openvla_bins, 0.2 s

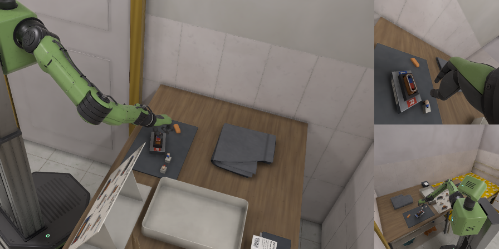R -102 41 1700, 12 72 68, 77 -50 39, 11, tips 15 29 124, 15 64 125, 7 44 75, -10 40 66. Camera 1312, 11 -73 -67

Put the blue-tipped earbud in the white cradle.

130 136 127 126 153 144 28 128 128 128 128 128 128 128 128 128 128 128 128
